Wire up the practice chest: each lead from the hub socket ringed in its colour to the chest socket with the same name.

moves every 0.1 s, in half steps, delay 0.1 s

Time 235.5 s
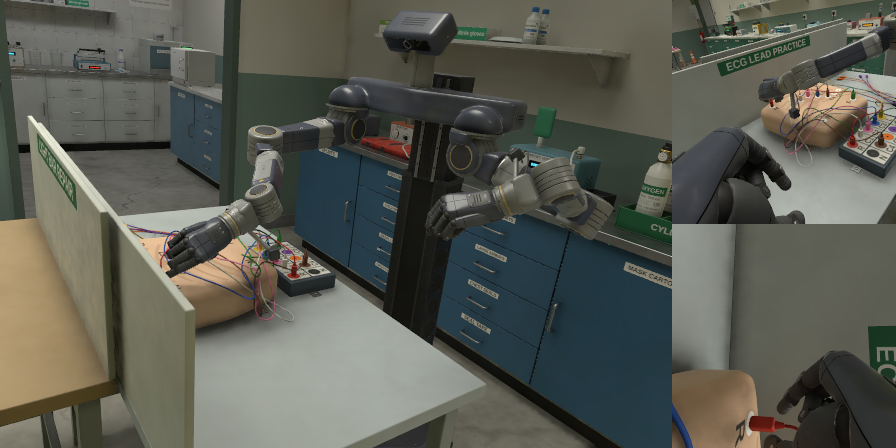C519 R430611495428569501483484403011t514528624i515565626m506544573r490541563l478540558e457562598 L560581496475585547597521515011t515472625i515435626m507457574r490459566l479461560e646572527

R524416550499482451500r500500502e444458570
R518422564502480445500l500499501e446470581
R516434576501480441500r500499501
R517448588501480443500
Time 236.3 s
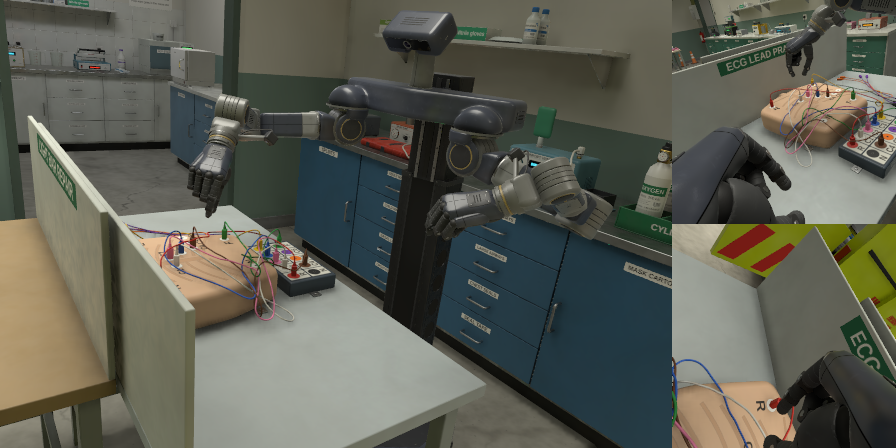C519 R443587527496600491500491400011t515528624i515565626m506543574r490540566l478539559e440560635 L559581496475585546597521515011t515472625i515435626m507457574r490459566l479461560e646573527

R528498617507488460500
R528502617507490460500e503542581
R530504616507490460500e509540580
R530508614509488460500e516544572
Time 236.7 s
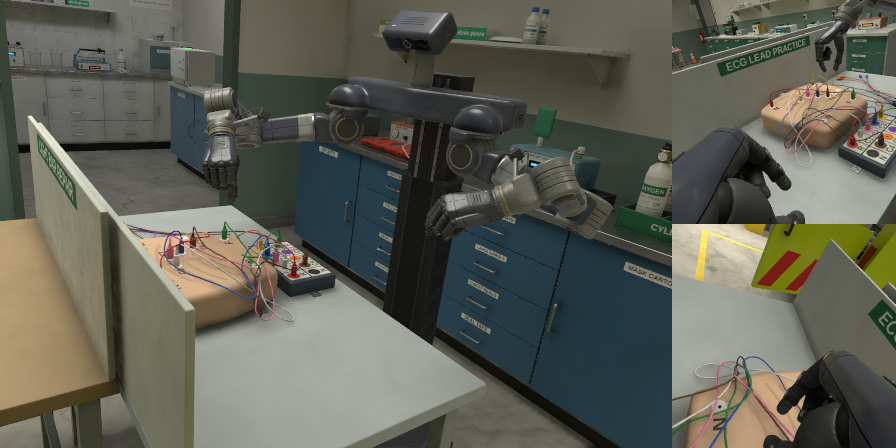C519 R449587549522597495505494400011t515528624i515565626m506543574r490540566l478539559e440568649 L559581496475585546597521515011t515472625i515435626m507457574r490459566l479461560e646573527

R527512613509488460500e520546565
R527518609510490457500
R525522601512490457500
R520526586511490461500
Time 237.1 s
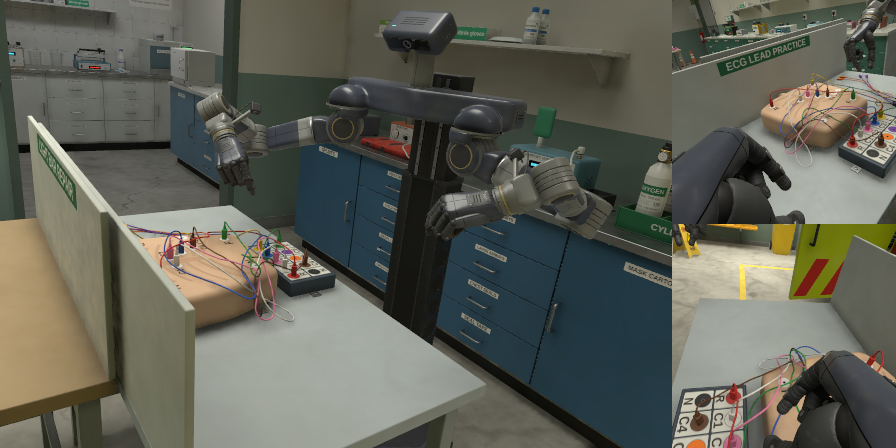C519 R458590576553585504513497401011t515528624i515565626m506543574r490540566l478539559e447581668 L559581496475585546597521515011t515472625i515435626m507457574r490459566l479461560e645573527

R517528570510492466500e526536532
R514524552508494476500e521524527
R511516537
R508508519502498498500
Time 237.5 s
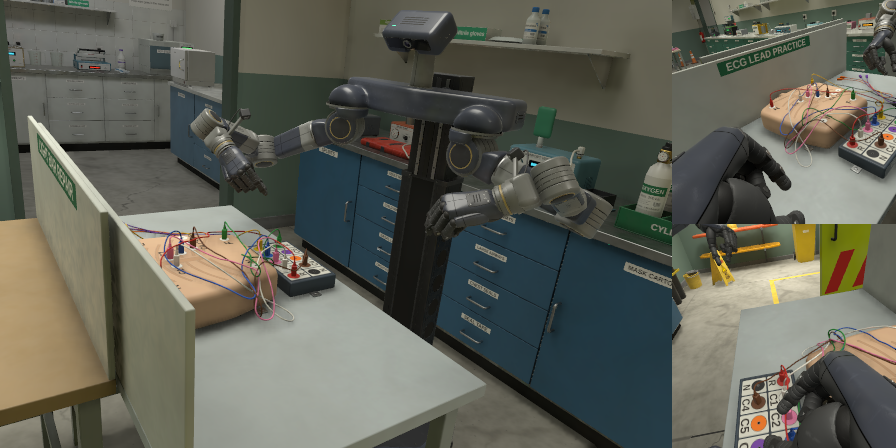C519 R461594589568572512517500401011t515528624i515565626m506543574r490540566l478539559e451586673 L559581496475585546597521515011t515472625i515435626m507457574r490459566l479461560e645573527

R503502507
hold
hold
R500500502
hold
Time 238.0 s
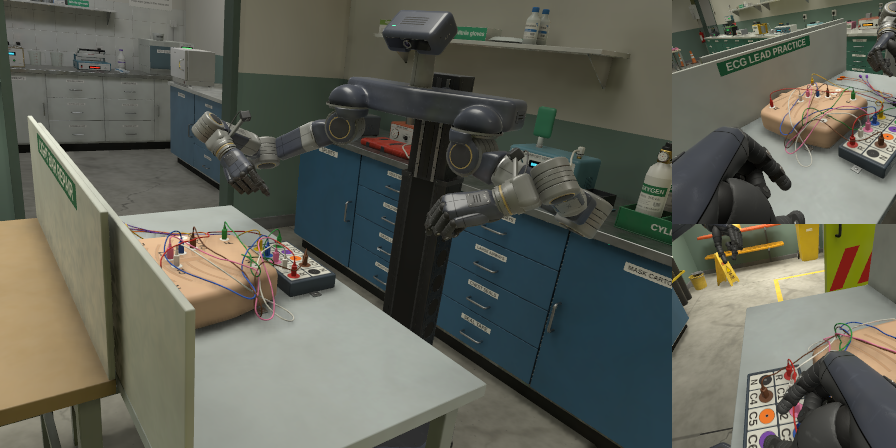C519 R462595591569571513518500402011t515528624i515565626m506543574r490540566l478539559e452588674 L559581496475585546597521515011t515472625i515435626m507457574r490459566l479461560e645573527

R500502502
hold
hold
hold
B499497500
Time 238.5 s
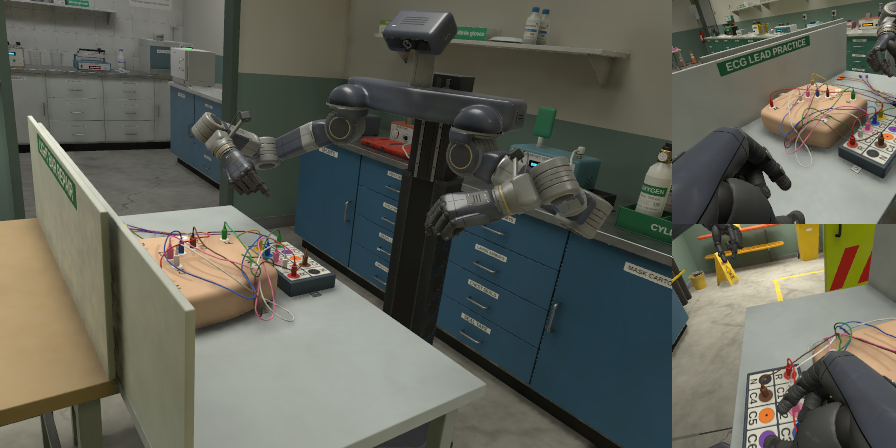C519 R462595591569571513518500402011t515528624i515565626m506543574r490540566l478539559e452588674 L559581496475585546597521515011t515472625i515435626m507457574r490459566l479461560e645573527

B497486500
B493472501
B490459501
B488449501
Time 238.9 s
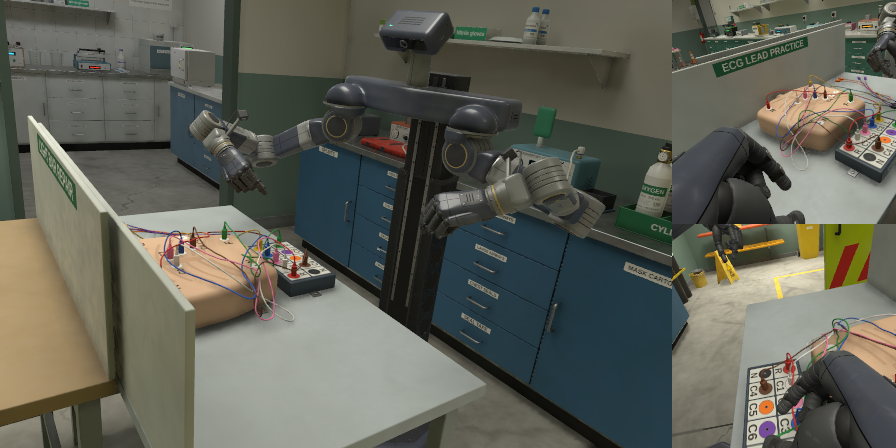C519 R457595599569571513518501402011t515528624i515565626m506543574r490540566l478539559e446588683 L554581504474585547597521515011t515472625i515435626m507457574r490459566l479461560e639572536

B487444501
B486444501
B487448501
B490456501
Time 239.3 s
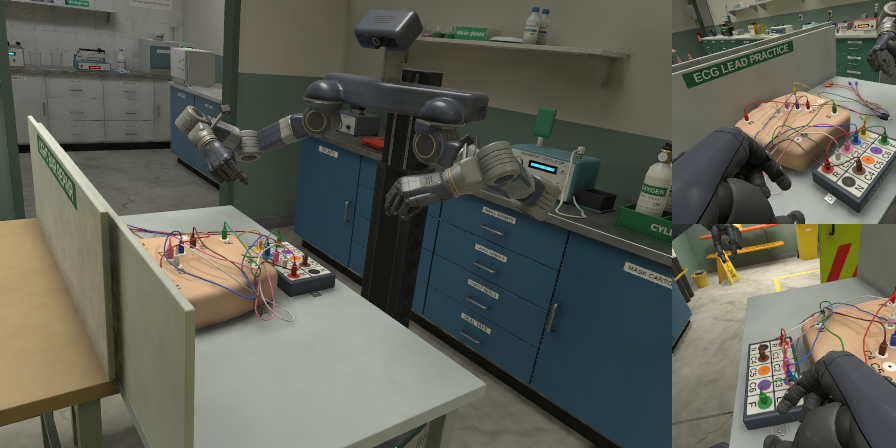C519 R443595618569571513518500402011t515528624i515565626m506543574r490540566l478539559e435588699 L540581523475585546597521515011t515472625i515435626m507457574r490459566l479461560e628572552

R506498497 B493467501
B495481501
hold
hold
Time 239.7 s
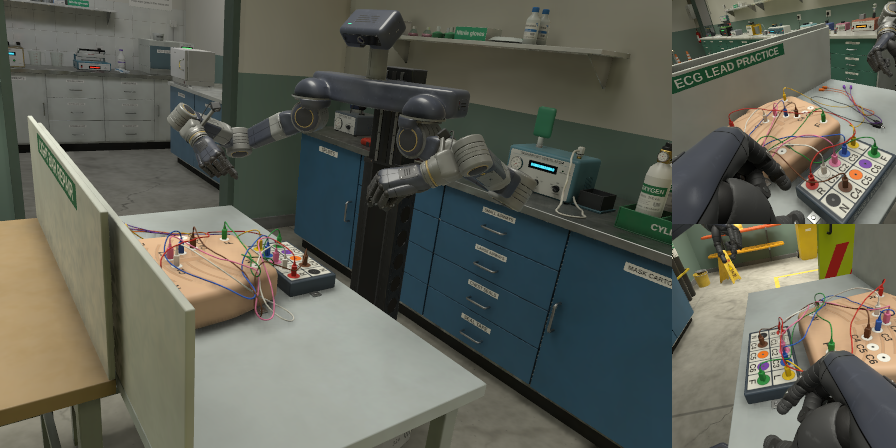C519 R435596629569571513519500402011t515528624i515565626m506543574r490540566l478539559e425588711 L533581534475585546597520516011t515472625i515435626m507457574r490459566l479461560e619573565

hold
hold
hold
hold
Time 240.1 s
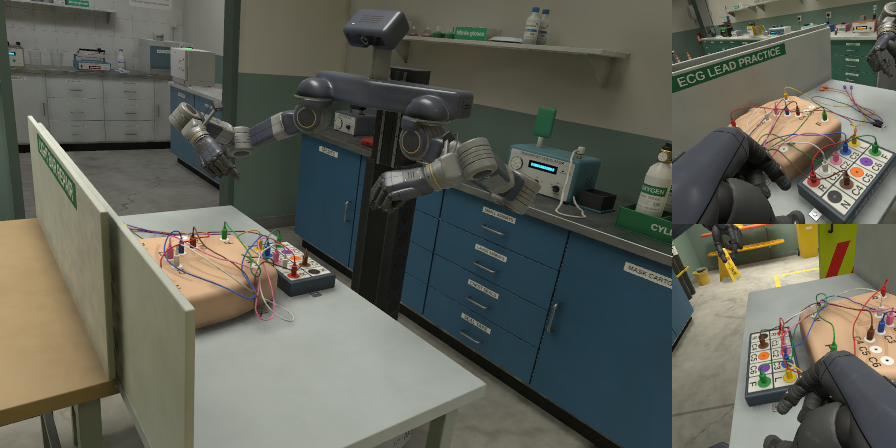C519 R436595627569571513519500402011t515528624i515565626m506543574r490540566l478539559e425588710 L534581532474585546597521516011t515472625i515435626m507457574r490459566l479461560e620573564

hold
hold
hold
hold
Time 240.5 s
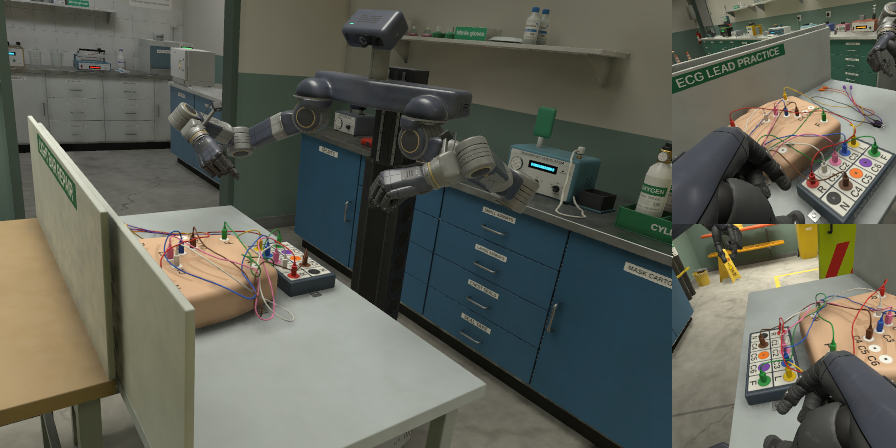C519 R436595628569571513519500402011t515528624i515565626m506543574r490540566l478539559e425588711 L534581533474585546597521516011t515472625i515435626m507457574r490459566l479461560e620573565

R491518498
R480540492
R469560486
R462578481e499516476
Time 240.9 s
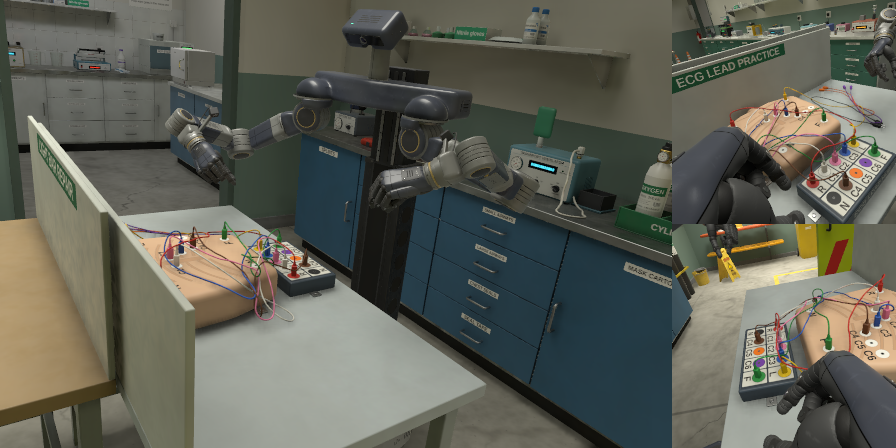C519 R432603625569571513519500402011t515528624i515565626m506543574r490540566l478539559e426590708 L534581533474585546597521516011t515472625i515435626m507457574r490459566l479461560e620573565

R462598481500500500500e501520471
R466608482e506526468
R479602488e509528472
R495588493e511524482
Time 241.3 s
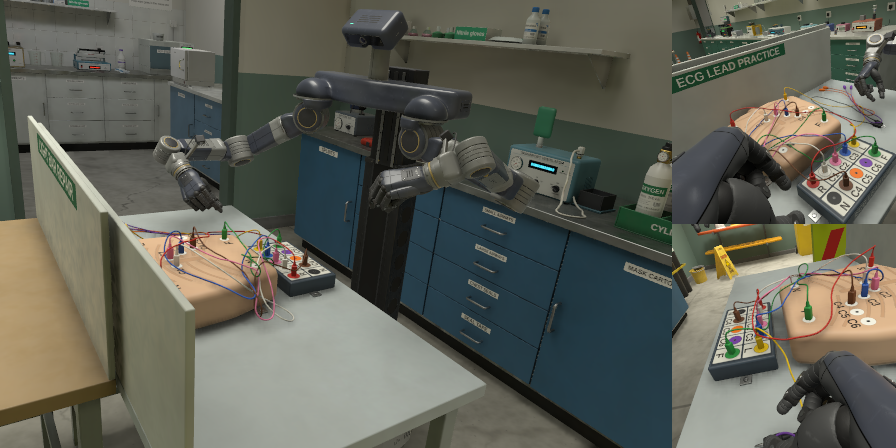C519 R425623622570571513519500402011t515528624i515565626m506543574r490540566l478539559e426594703 L534581533474585546597521516011t515472625i515435626m507457574r490459566l479461560e620573565

R504566499
R509542502
R507520503
hold
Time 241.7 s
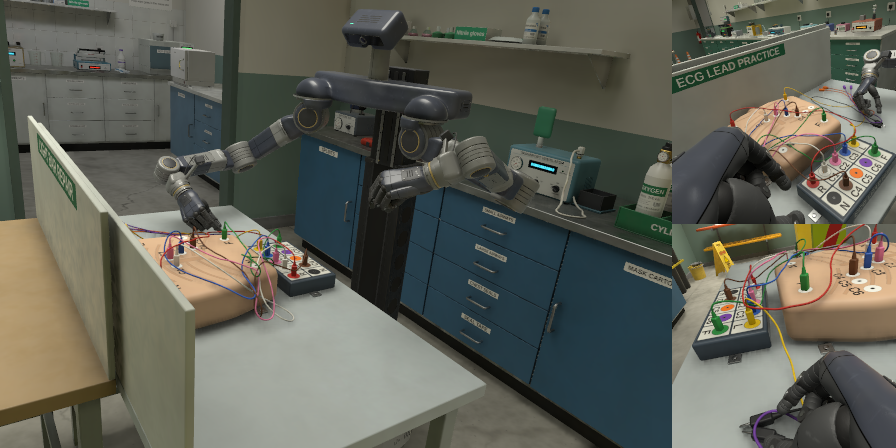C519 R426636621569571513519500402011t515528624i515565626m506543574r490540566l478539559e429599701 L534581533474585546597521516011t515472625i515435626m507457574r490459566l479461560e620573565

hold
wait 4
R500498500
hold
hold
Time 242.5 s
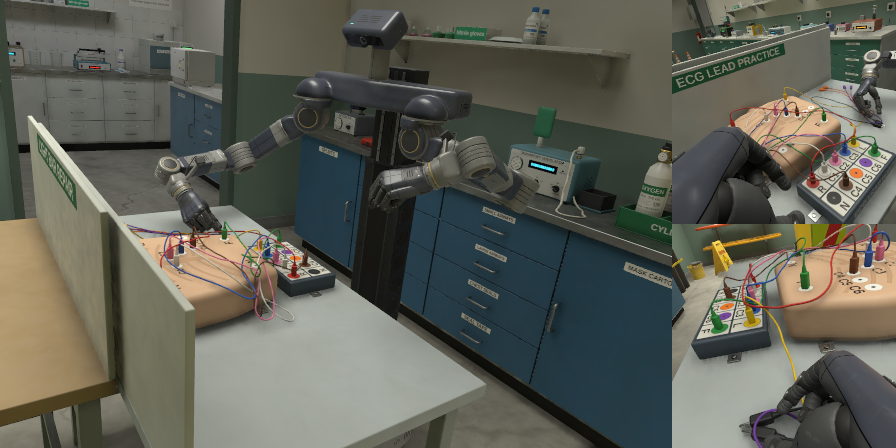C519 R426636621569571513519500402011t515528624i515565626m506543574r490540566l478539559e429599701 L534581533474585546597521516011t515472625i515435626m507457574r490459566l479461560e620573565

hold
R498498513
R494498523
R491502530
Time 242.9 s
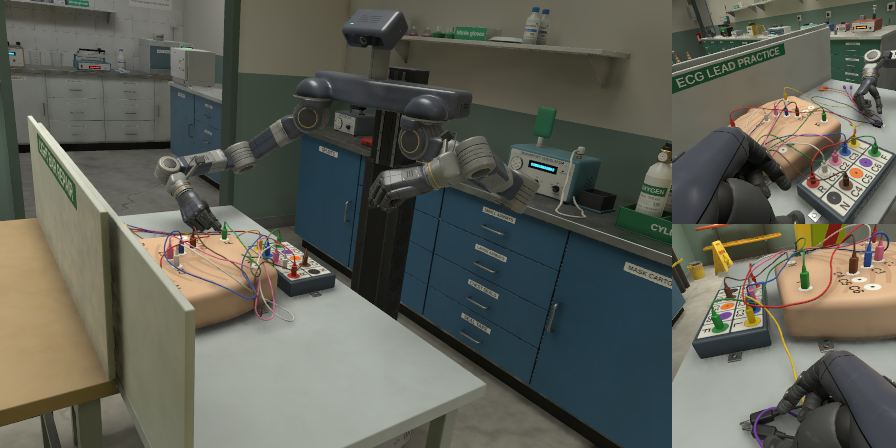C519 R425636622569571513519500402011t515528624i515565626m506543574r490540566l478539559e429599701 L534581533474585546597521516011t515472625i515435626m507457574r490459566l479461560e620573565

R490506532
R491512526
R493520518
R498522509
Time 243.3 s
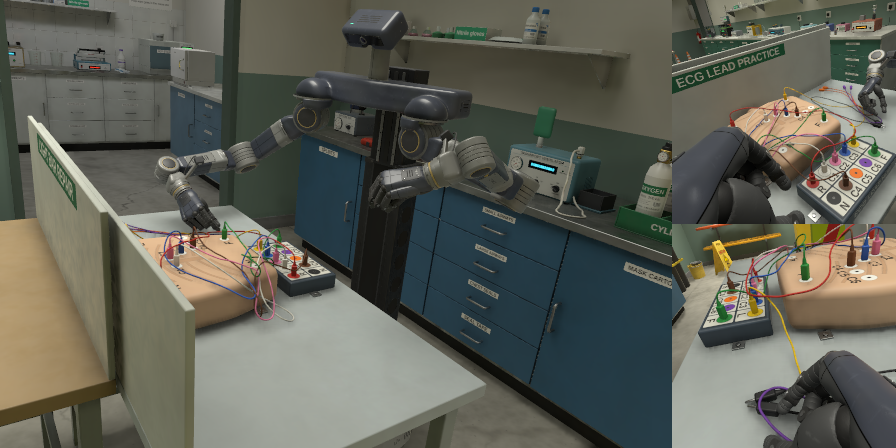C519 R423638628569571513519500402011t515528624i515565626m506543574r490540566l478539559e431600704 L534581533474585546597521516011t515472625i515435626m507457574r490459566l479461560e620573565

R501520504
R503516504
R501510506
R501504514e500496508
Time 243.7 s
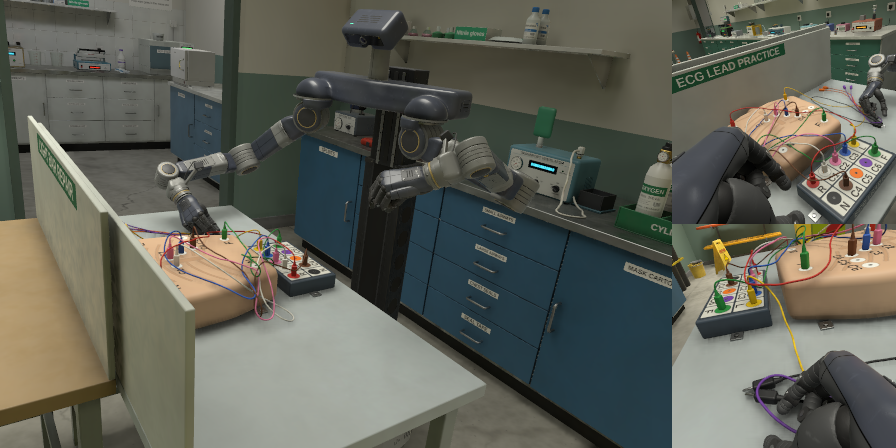C519 R423642629569571513519500402011t515528624i515565626m506543574r490540566l478539559e432601704 L534581533474585546597521516011t515472625i515435626m507457574r490459566l479461560e620573565

R502500524
R502500534
R502500544
R503500550
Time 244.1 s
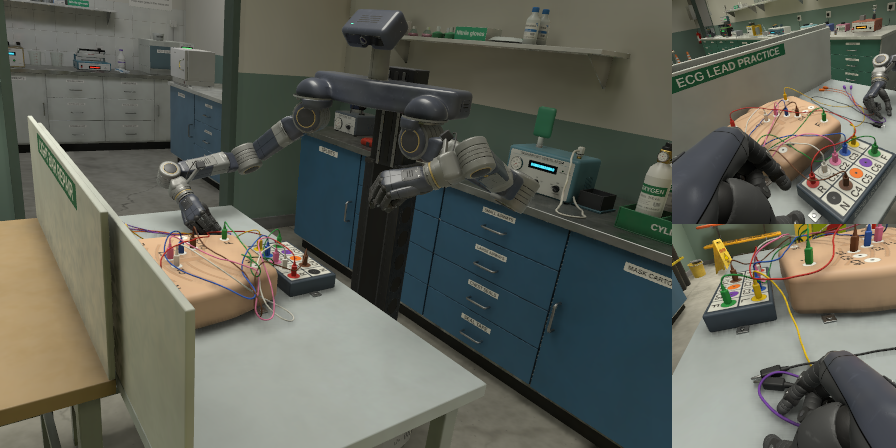C519 R423642634569571513519500402011t515529624i515565626m506543574r490540566l478539559e433601707 L534581533474585546597521516011t515472625i515435626m507457574r490459566l479461560e620573565

R504500554
R504500554
R503500550i500500499e516498530
R503500540e511496524
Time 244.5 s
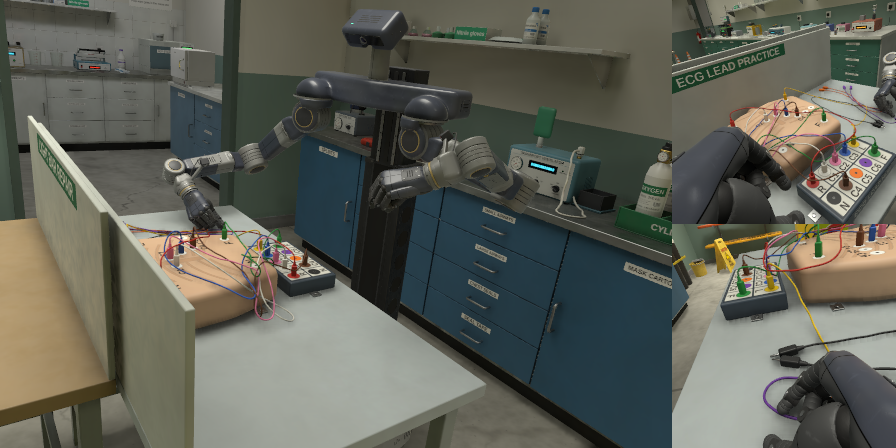C519 R424642647569571513519500402011t515529624i515565625m506543574r490540566l478539559e438602716 L534581533474585546597521516011t515472625i515435626m507457574r490459566l479461560e620573565

R502496530
R501484514
R501472496
R502466479i500500501
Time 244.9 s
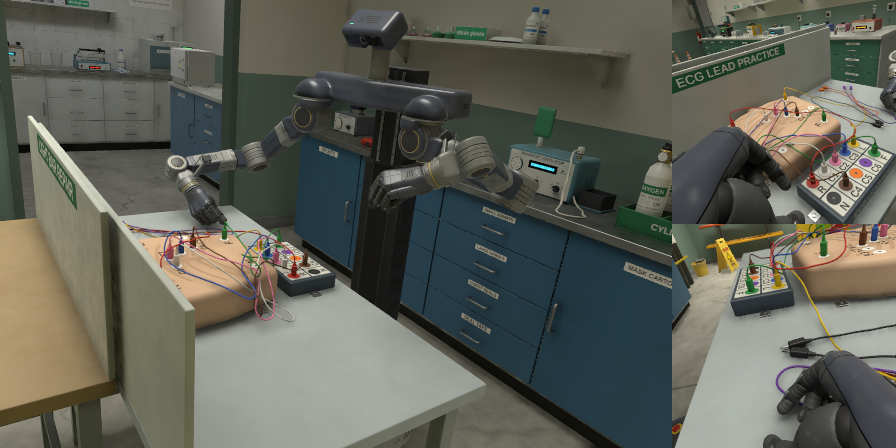C519 R424639650569571513519500402011t515528624i515565625m506544574r490540566l478539559e439601718 L534581533474585546597521516011t515472625i515435626m507457574r490459566l479461560e620573564

R504466465
R504474444
R505484428
R508494421e471492453
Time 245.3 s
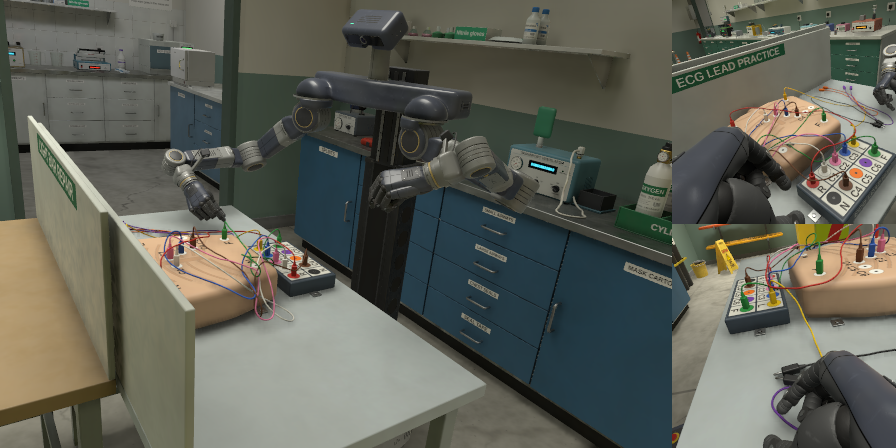C519 R425634641569571514519500402011t515528624i515565626m506544574r490540566l478539559e436600715 L534581533474585546597521516011t515472625i515435626m507457574r490459566l479461560e620573564

R506502422e472492450
R504508434e479498455
R505510450e487500464
R504508469
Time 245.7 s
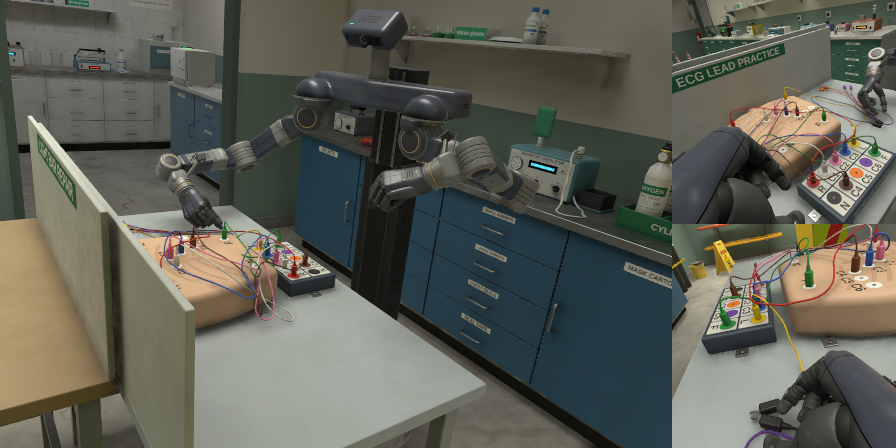C519 R426635623569571514519500402011t515528624i515565626m506544574r490540566l478539559e429599703 L534581533474585546597521516011t515472625i515435626m507457574r490459566l479461560e620573565

R503504483
R501500494
hold
hold
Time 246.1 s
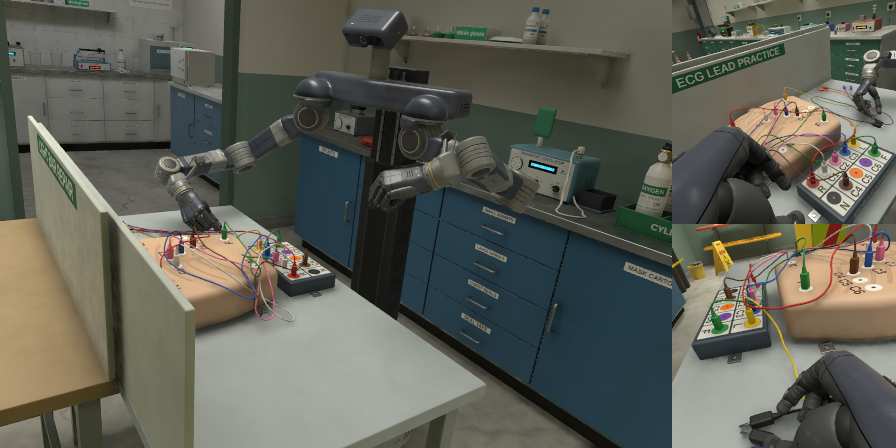C519 R426636621569571513519500402011t515528624i515565626m506544574r490540566l478539559e429599701 L534581533474585546597521516011t515472625i515435626m507457574r490459566l479461560e620572565

R500500502
R500502502
R499510504504500499500
R497518507511500502500
R499522506515500503500
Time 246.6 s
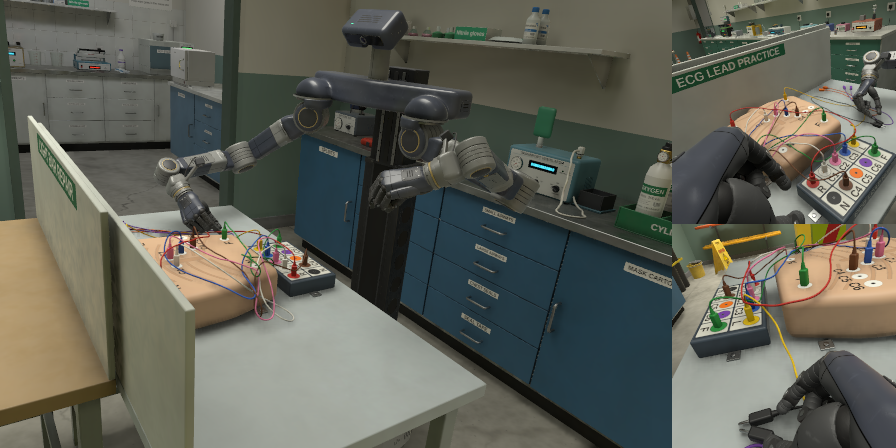C519 R425638621569571516519504402011t515528624i515565626m506544574r490540566l478539559e429599700 L534581533474585546597521516011t515472625i515435626m507457574r490459566l479461560e620573565

R501522504517500503500
R503518504
R505516503
R507508503500500500500
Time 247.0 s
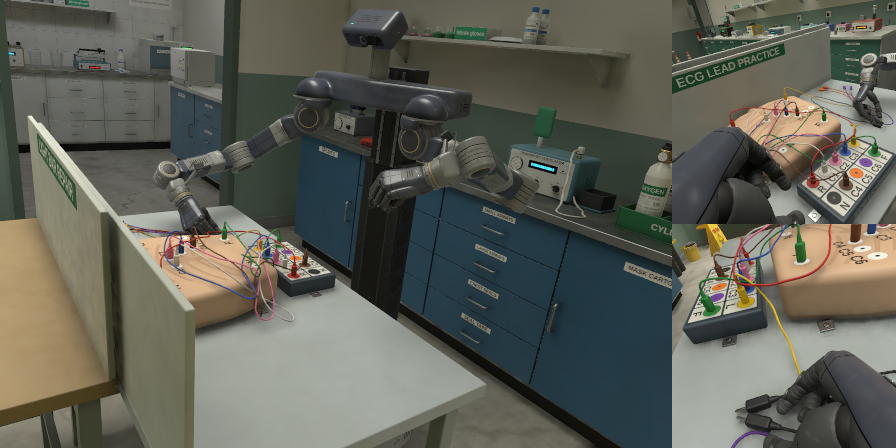C519 R426642622568570521519511402011t515528624i515564625m506544574r490540566l478539559e428599699 L534581533474585546597521516011t515472625i515435626m507457574r490459566l479461560e620572565

R509502504
R511502506
R513502506i499502500
R517502505
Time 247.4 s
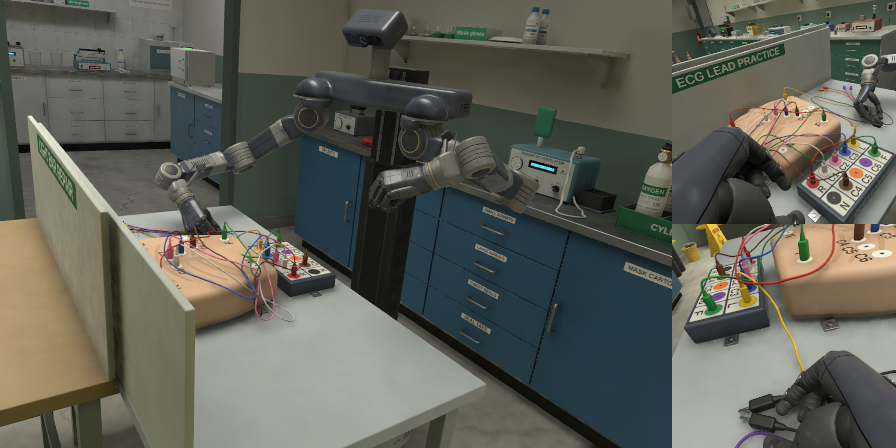C519 R427642622568570521519511402010t515528624i516564625m506544574r490540566l478539559e429599699 L534581533474585546597521516011t515472625i515435626m507457574r490459566l479461560e620572565

R517504505i499503500
R513504504
Ri499504501
hold
